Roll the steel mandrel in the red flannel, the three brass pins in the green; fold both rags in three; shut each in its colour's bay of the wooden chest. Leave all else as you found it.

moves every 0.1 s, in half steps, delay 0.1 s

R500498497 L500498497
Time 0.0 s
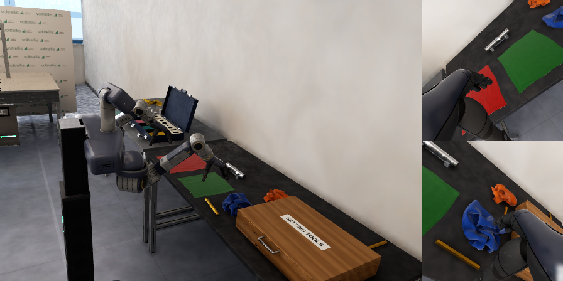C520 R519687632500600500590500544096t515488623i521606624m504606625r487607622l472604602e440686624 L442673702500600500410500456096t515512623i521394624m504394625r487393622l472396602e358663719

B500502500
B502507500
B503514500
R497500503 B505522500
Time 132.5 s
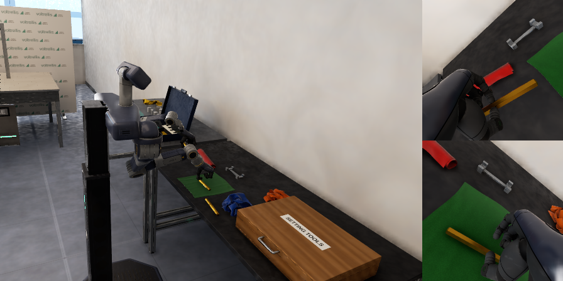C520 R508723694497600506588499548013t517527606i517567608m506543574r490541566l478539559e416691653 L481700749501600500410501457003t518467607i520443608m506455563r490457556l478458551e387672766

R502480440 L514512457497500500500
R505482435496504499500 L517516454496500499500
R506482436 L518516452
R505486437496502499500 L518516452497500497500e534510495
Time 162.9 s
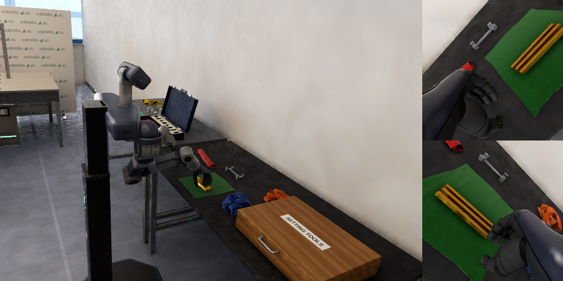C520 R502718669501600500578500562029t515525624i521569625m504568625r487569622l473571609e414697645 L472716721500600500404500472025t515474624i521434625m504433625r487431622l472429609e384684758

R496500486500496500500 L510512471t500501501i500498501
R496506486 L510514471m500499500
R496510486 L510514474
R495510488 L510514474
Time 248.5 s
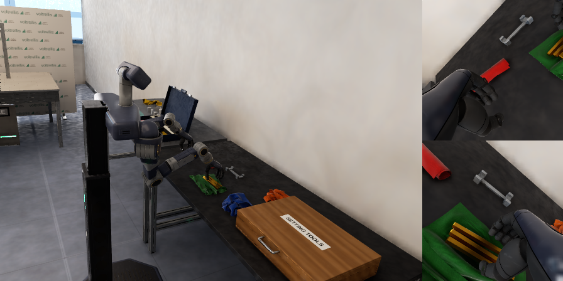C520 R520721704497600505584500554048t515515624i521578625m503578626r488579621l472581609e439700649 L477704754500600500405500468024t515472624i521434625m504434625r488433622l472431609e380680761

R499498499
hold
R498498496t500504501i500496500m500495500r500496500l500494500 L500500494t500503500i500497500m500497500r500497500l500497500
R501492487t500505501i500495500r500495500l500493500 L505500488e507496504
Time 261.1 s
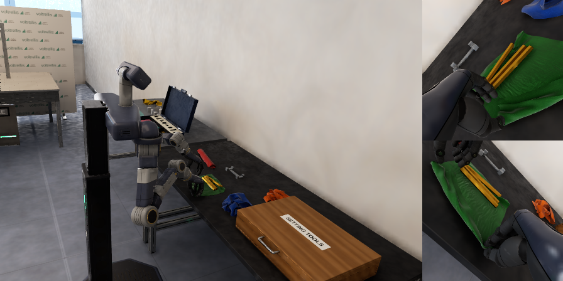C520 R495723655509599505577490563000t514538625i521551626m504549626r488547622l472549609e443708570 L493721706499600500402499481034t515477625i521429626m504429625r488428622l472426609e411688754

L501526496
L500528497
L499524499
L497516497
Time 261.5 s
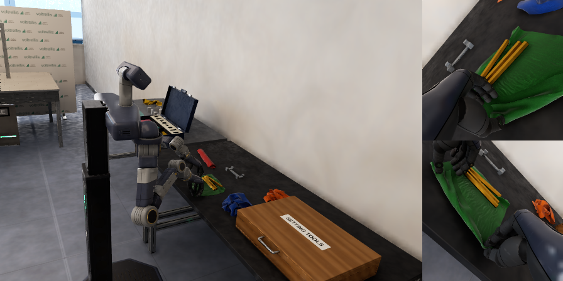C520 R495723655509599505577490563000t514538625i521551626m504549626r488547622l472549609e443708570 L493727706499600500402499482034t515477625i521429626m504429625r488428622l472426609e409690753

L499508499
L499502499
hold
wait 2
L499502499
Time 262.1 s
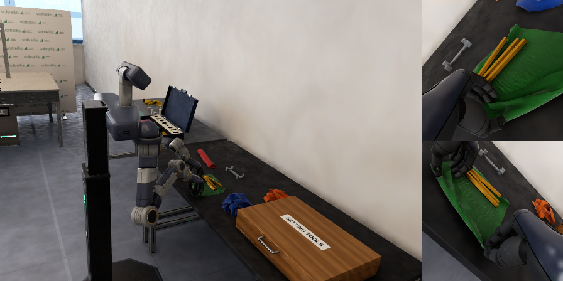C520 R495723655509599505577490563000t514538625i521551626m504549626r488547622l472549609e443708570 L493728706499600500402499482034t515477625i521429626m504429625r488428622l472426609e409691752

hold
hold
L499502499
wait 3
L496502499t500494500i500506500m500505500r500505500l500505500
hold
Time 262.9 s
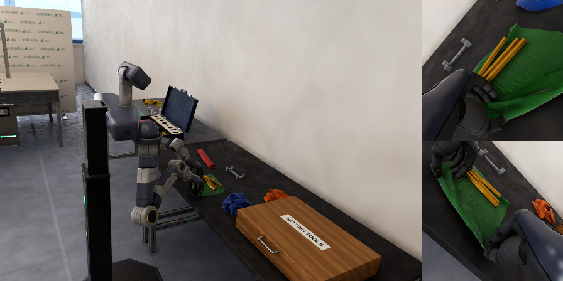C520 R495723655509599505577490563000t514538625i521551626m504549626r488547622l472549609e443708570 L493728706500600500402500482034t515477625i521429626m504429625r488428622l472426609e408691752

L494502498t500494500i500506500r500505500l500505500
L494502498t500494499i500507499m500505500r500505500l500505500
L493502499i500507499r500505500l500505500
L493502499t500495500m500504501r500505500l500505500
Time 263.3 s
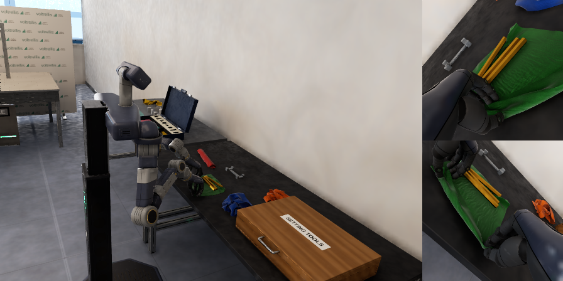C520 R495723655509599505577490563000t514538625i521551626m504549626r488547622l472549609e443708570 L492728706500600500402500482020t515470624i521436626m504435625r488435622l472433609e408691752

L493502496i500505500m500504500r500505500l500505500
L493502496t499497500i500504500m500505500r500505500l500505500
L493504499t499495500i500504500m500505500r500506500l501505500
L493502499t500495500i500505500m500505500r500506500l501505500
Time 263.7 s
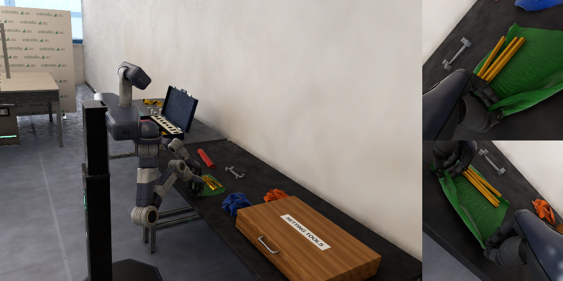C520 R495723655509599505577490563000t514538625i521551626m504549626r488547622l472549609e443708570 L491728705500600500402500482011t515466624i521442625m504440625r488441622l472439609e407691752

Lt500495500i500505500m500505500r500506500l500505500
L496504499t500494500i500505500m500505500r500506500l500505500
Lt500494499i500507499m500505500r500506500l500505500
Lt500493500i500507499m500505500r500506500l500505500
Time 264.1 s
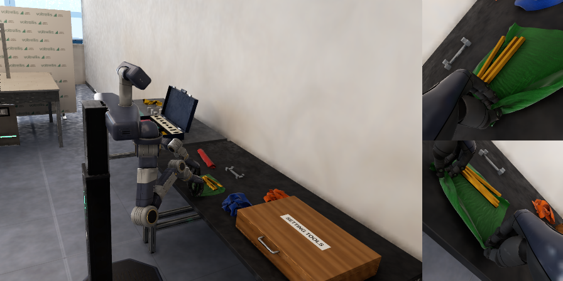C520 R495723655509599505577490563000t514538625i521551626m504549626r488547622l472549609e443708570 L491728705500600500402500482003t515462625i521445626m504444626r488448622l472445609e407691752

L496504499t500495499i500507498m500506499l500505500
L496502499t500497499i499503499m500506499
Lm500507499
Lt500492497i499505498m500502498
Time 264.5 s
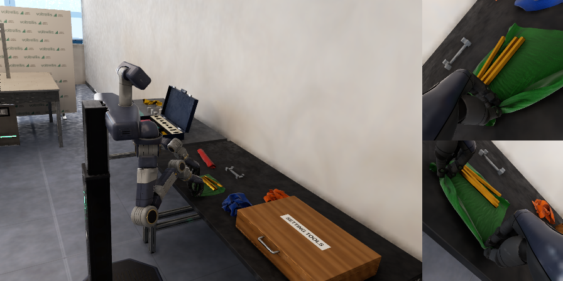C520 R495723655509599505577490563000t514538625i521551626m504549626r488547622l472549609e443708570 L491728705500600500402500482000t515462626i522447626m504448626r488453622l472451609e407691752

Lt501483495i499509497m501503498
Lt502476491i499513495m501504497
Lt502475490i498514495m501506497
hold
hold
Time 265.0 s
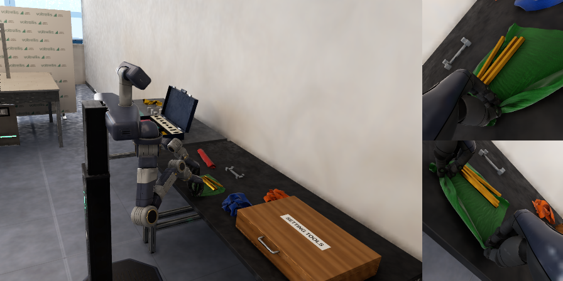C520 R495723655509599505577490563000t514538625i521551626m504549626r488547622l472549609e443708570 L491728705500600499402500482000t515461625i521447626m504448626r488453622l472451609e407691752

hold
L497492500
L494486500503500500500
L493482499503500497500
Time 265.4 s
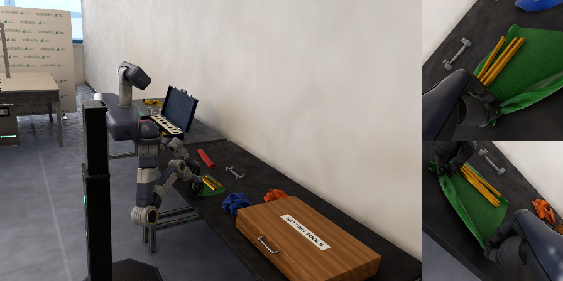C520 R495723655509599505577490563000t514538625i521551626m504549626r488547622l472549609e443708570 L491727705499600500402499482000t514461625i520448626m504448625r488453622l472451609e407691752

L491480498503498497500
L489480498503496497500
L486482495501496496500
L486484495501494496500
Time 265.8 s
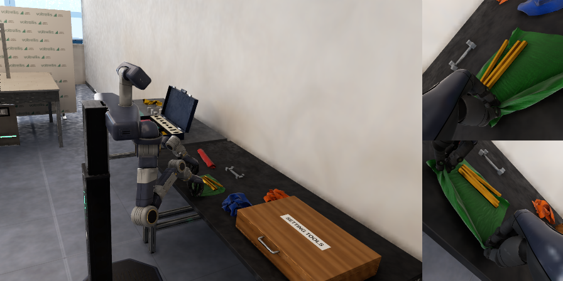C520 R495723655509599505577490563000t514538625i521551626m504549626r488547622l472549609e443708570 L488722705502600502402503479000t514461625i520448626m504448625r488453622l472451609e406691752

L486484495501496496500
L490490496503498497500
hold
hold
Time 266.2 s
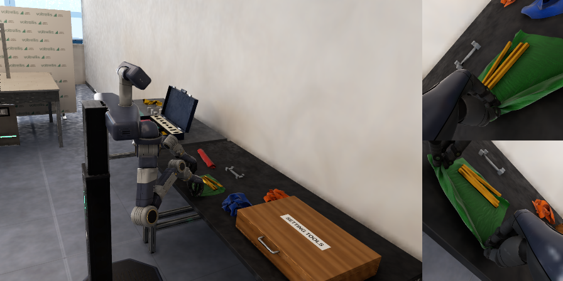C520 R495723655509599505577490563000t514538625i521551626m504549626r488547622l472549609e443708570 L487720704505600503403505477000t514461625i520448626m504448625r488453622l472451609e406692752

L497500500
hold
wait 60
R499500499501500499500 L494498498
L488500495500498497500
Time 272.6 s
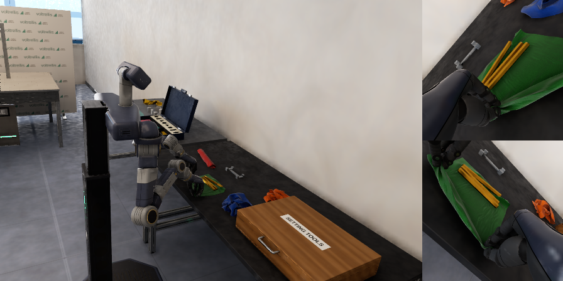C520 R496724655509599505577490563000t514538625i521551626m504549626r488547622l472549609e443707570 L486720704504600503403505477000t514461625i520447626m504448625r488453622l472451609e406692752

R497500500501500499500 L483500493501496496500
R497502500501500496500 L480500493
R499502499501500496500 L478500494501498496500
R499502499503500497500 L478500494502496494500e486500501
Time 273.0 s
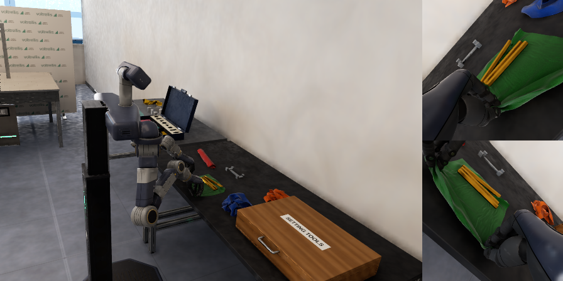C520 R496724655511599506577488563000t514538625i521551626m504549626r488547622l472549609e443706568 L483721703508600504403508475000t514461625i520447626m504448625r488453622l472451609e402693751

R499502499503500497500 L480500493
R499502499 L483502493503498497500
R500504500501500499500 L483508493502500494500
R500504500501500496500 L481510494502500494500
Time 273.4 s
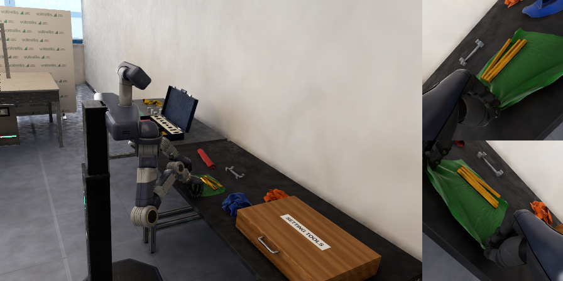C520 R496725656513599507576485563000t514538625i521551626m504549626r488547622l472549609e443705566 L479722702511599506404512474000t514461625i520447626m504448625r488453622l472451609e399693751

R499502499501500496500 L481512494502500494500
R497502500 L484514494
R497502500501500499500 L486512495503500497500
R499502499 L490510496
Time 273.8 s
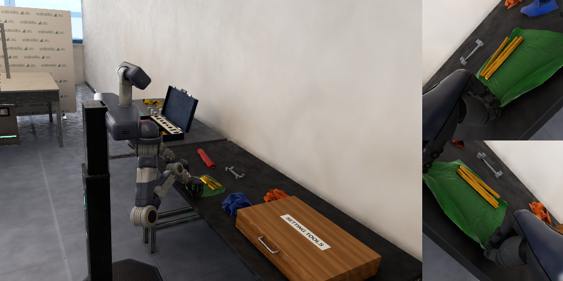C520 R496725656515599508576483563000t514538625i521551626m504549626r488547622l472549609e443704565 L476724701515599508405516474000t514461625i520447626m504448626r488453622l472451609e396693752

hold
L496502499500500500500
hold
hold
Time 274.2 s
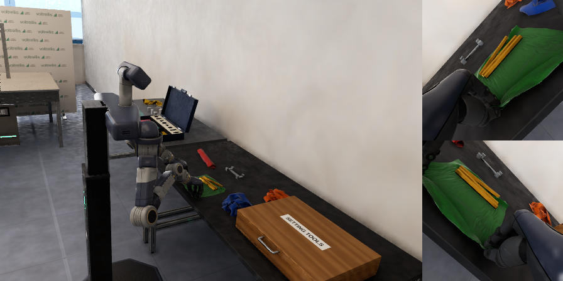C520 R496726656515599508576483563000t514538625i521551626m504549626r488547622l472549609e443704564 L475725701515599508405516474000t514461625i520447626m504448626r488453622l472451609e395693752

L499498499
Rt502521492l500501500 Lm500506497r500499500
R494496498t502513495i500496498m500500498r499506501l499506501 L494496498501500499500t503485494i501507497m500501498r499494500l499495501
R491492495t501497498i500509500m500514501r499514501l499515501 L491492498t502501498i501493500m500491499r499485500l499486501
R491490495t501486499i500518501m500518501r500521500l500522501 L490490496t501513499i501485500m500489499r499482501l500479501
R491490498t500483500i500520500m500520500r500516500l501517500 L491488495t501516500i500484499m500484501r500483500
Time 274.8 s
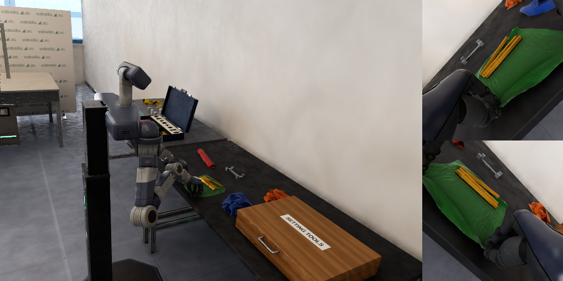C520 R495725655515598508576483563002t515538624i521554626m504555626r487556622l471558610e443704564 L474724700516598508405517474002t515461624i521445627m504443625r487444622l471443610e395693752

R493490496i500515499m500512499r501508499l501509499 L493488496i500487499m500489501r501490499l501493499
R494488498t500495500i500506499r500505500l501505499 L494490498t500506500i500495499m500494500r501495499l501496499
R494486498 L494490500m500499500
R496486499r500503500 L494488500
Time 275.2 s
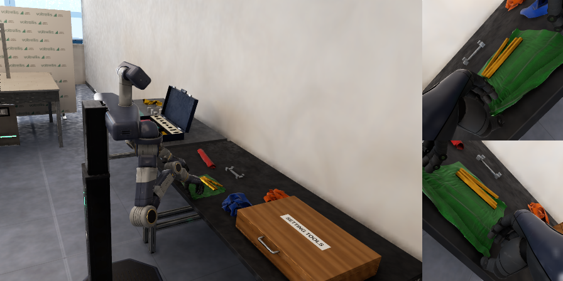C520 R494722655515598508576483563034t515522624i521571625m504571625r487569622l472572609e443704564 L473722700515598508405517474030t515476624i521431625m504431625r487431621l472430610e395693752

hold
R499496499
hold
hold
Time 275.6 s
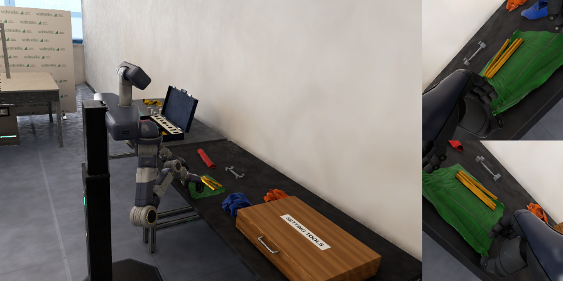C520 R494721654515599508576483563033t515523624i521571625m504571625r487571622l472574609e443704565 L473721700515598508405517474030t515476624i521431625m504431625r487431621l473429610e395693752

R506490505 L504490504499500501500
R516480512499500501500 L512480511497500503500
R527472518497500503500 L519470517497500503500
R535466521496498504500 L525466523498498506500
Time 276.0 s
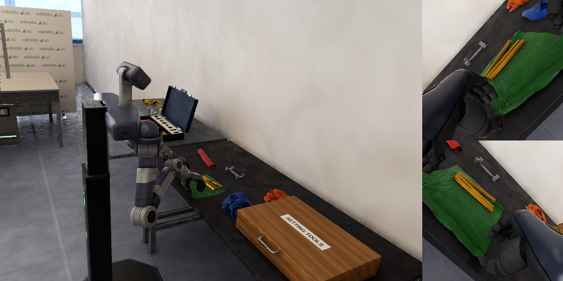C520 R496718656514599507576484563033t515523624i521571625m504571625r487571622l472574609e442710575 L475718702514599507405515474030t515476624i521431625m504431625r487431621l473429610e397693752

R535468521496498504500 L524470521498498506500
R528478520498500506500 L522478520496500504500
R528486520498500506500e453500667 L522484520496498504500
R535490521496500504500 L527488518496496504500
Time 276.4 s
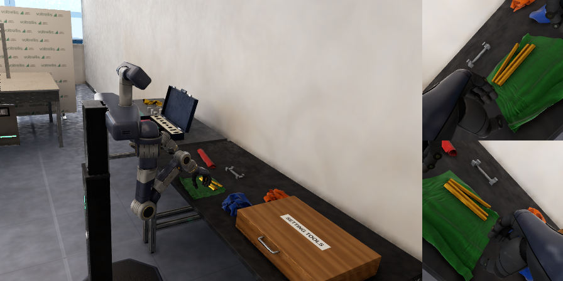C520 R504712661510599505576489564033t515523624i521571625m504571625r487571622l472574609e433715610 L480712706509599504404510473030t515476624i521431625m504431625r487431621l473429610e402693752

R540494525496500504500 L531494519499496504500
R544496523 L534498522500494503500
R542498524499502501500 L534500522499494501500e520490505
R542500524499502501500 L535500521497494503500e520488507
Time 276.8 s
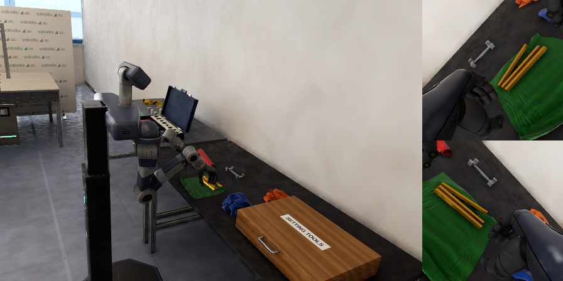C520 R513712666506600503577493564033t515523624i521571625m504571625r487571622l472574609e434709633 L487711711506600503405507469030t515476624i521431625m504431625r487431621l473429610e407691752

R544500526499502501500 L534500522497492503500e521490503
R545502524499502501500 L534502522499492501500e520492502
R547504526500504503500 L537506522499494501500e523492502
R547506526500504503500 L538508520499494501500e523492502
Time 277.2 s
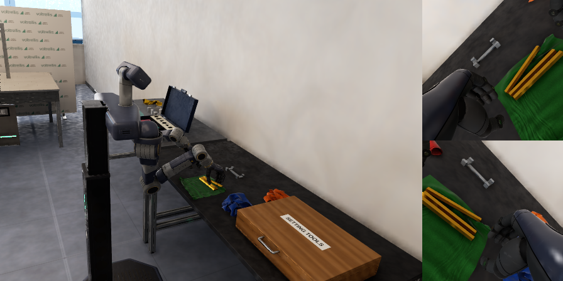C520 R523712672504600501578496563033t515523624i521571625m504571625r487571622l472574609e440703644 L495712717503600501407504464030t515476624i521431625m504431625r487431621l473429610e412689753

R547508526499502501500 L538508523499492501500
R547512526499502501500 L540512522497492503500
R542512524499502501500 L535512518
R534510519 L528510514499496501500
